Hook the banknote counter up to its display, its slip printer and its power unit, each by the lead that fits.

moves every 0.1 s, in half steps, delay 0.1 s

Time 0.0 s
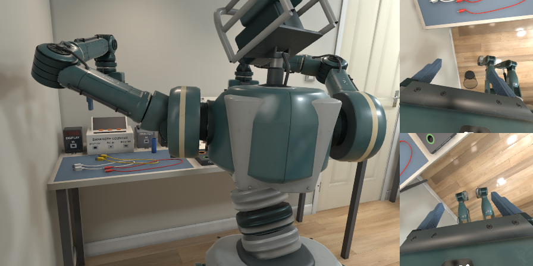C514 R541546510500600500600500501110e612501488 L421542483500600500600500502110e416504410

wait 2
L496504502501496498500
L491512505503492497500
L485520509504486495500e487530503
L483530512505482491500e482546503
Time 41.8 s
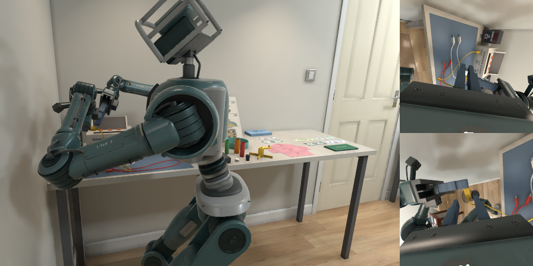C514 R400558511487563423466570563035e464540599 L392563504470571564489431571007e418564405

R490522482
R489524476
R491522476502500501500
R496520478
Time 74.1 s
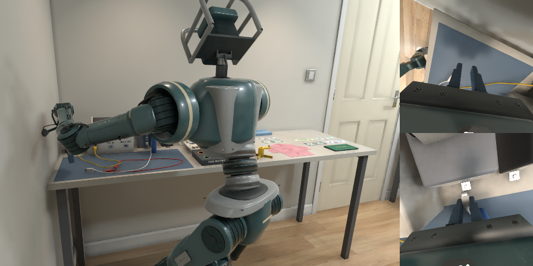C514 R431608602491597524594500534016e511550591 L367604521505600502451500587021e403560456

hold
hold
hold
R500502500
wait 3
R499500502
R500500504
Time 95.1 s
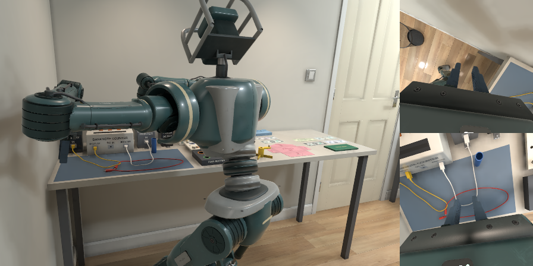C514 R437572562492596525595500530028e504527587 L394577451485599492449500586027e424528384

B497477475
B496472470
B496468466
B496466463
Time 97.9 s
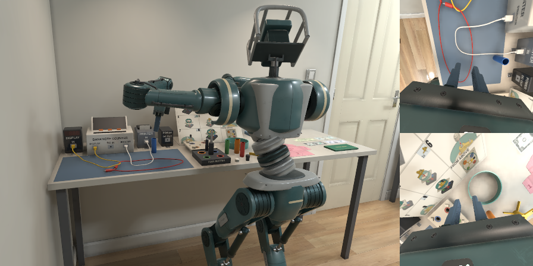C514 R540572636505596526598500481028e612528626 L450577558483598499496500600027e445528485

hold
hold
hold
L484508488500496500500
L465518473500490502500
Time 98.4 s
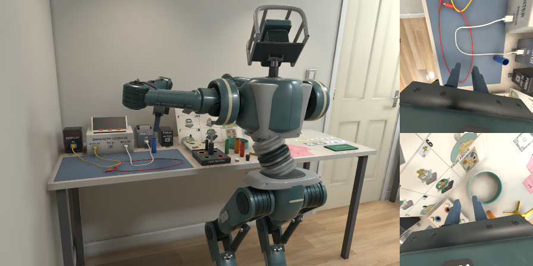C514 R540572636505596526598500481028e612527626 L450577558483598500495500600027e444528485

L443532455498484504500
L423542442498478504500
L409548432500474504500
L405550430500472506500
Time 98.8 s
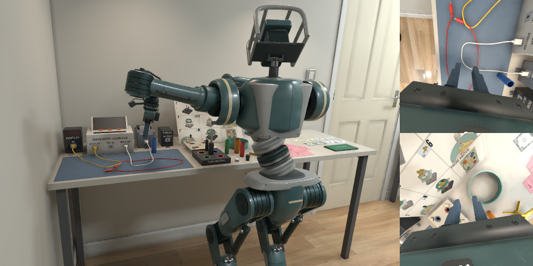C514 R540572636505596526598500481028e612527626 L437585548481598496482501598027e450517477

L405552428498472506500
L407552430498474506500
L413554432498474506500
L423554440498476504500
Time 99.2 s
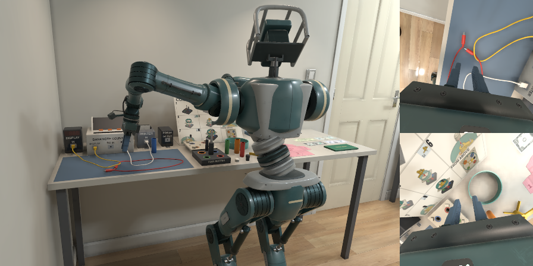C514 R540572636505596526598500481028e612527626 L416596532478597491462500593027e454511473

L443544457498482504500
L461532473500488502500
L482514488500494502500
hold
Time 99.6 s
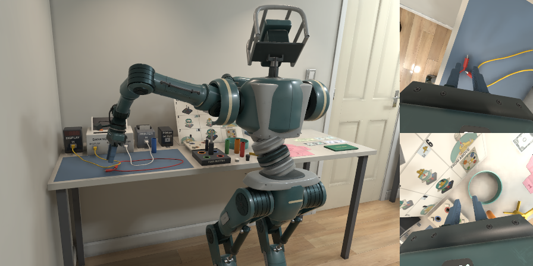C514 R540572636505596526598500481028e612527626 L405605523478597488451500587027e452513475

hold
hold
L502500500
hold
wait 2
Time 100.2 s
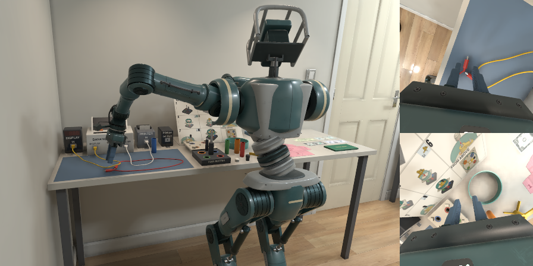C514 R540572636505596526598500481028e612527626 L406605523477597487451500587027e452513475

hold
L500520502500504500500
L500538502500508500500
L500546502
L498538500500502500500
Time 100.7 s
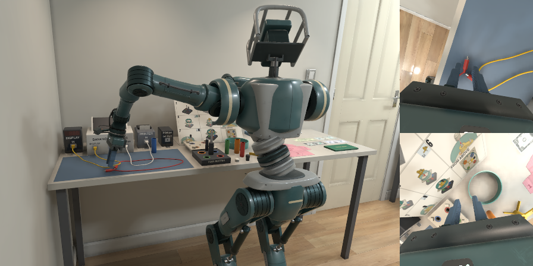C514 R540572636505596526598500481028e612527626 L406610524477597488454500589027e451515476

L500524500
hold
L500500500
L500500500
hold
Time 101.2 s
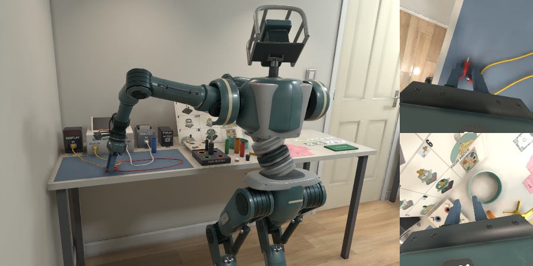C514 R540572636505596526598500481028e612527626 L405614524477597488454500589027e450517477

L500504500500502500500
L500506500
L500508500
L500508500
L500508500
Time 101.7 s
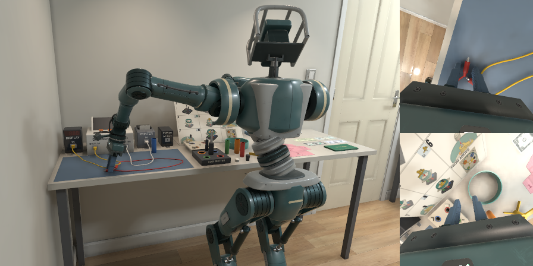C514 R540572636505596526598500481028e612527626 L405615524477597488455500589027e449518478

L500500500
hold
hold
hold
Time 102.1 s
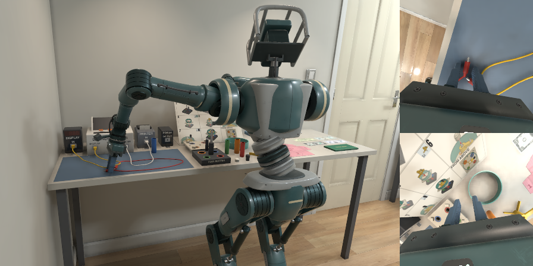C514 R540572636505596526598500481028e612527626 L405615524477597488455500589027e449518478

hold
hold
L500500500500500500473
hold
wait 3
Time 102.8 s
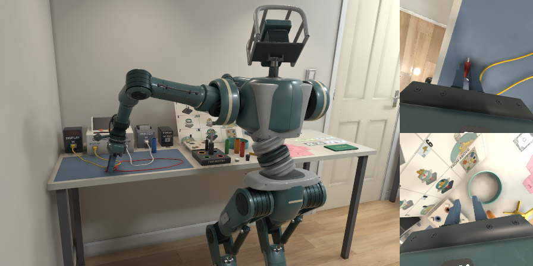C514 R540572636505596526598500481028e612527626 L405615524477597488455500589011e449518478

hold
L500478500
L504456502500502500500
L524438518500514500500
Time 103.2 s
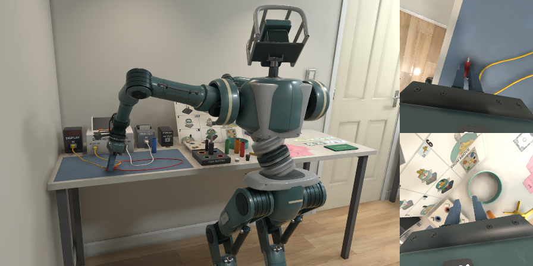C514 R540572636505596526598500481028e612527626 L405613524477597488455500589010e450517477

L549434539500528500500
L575444559500544500500
L593460572500554500500
L600472580500558500500
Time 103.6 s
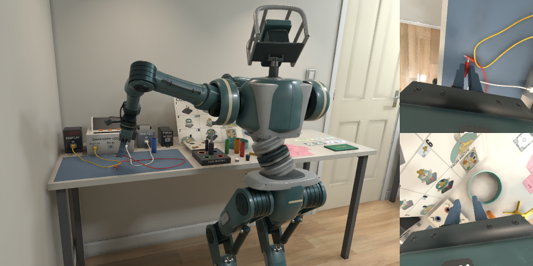C514 R540572636505596526598500481028e612527626 L418600533474597494479500598010e453511474

L598480584500560500500
L600486588500562498500
L600490588500564498500
L598494588500564500500
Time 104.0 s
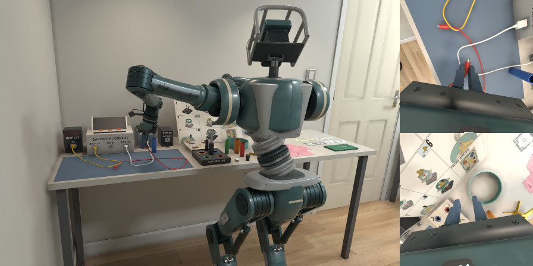C514 R540572636505596526598500481028e612527626 L439596551475597506523500597010e451515477

L598498590500564500500
L590500592500566500500
L576502595500568500500
L552506603500564500500e488606592
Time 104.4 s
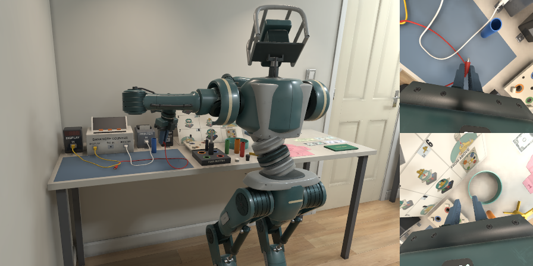C514 R540572636505596526598500481028e612527626 L459595571480597517567500575010e443534489

L526512614500560500500e498592596
L496516612502554500500
L472522597502544500500
L458522579502528500500
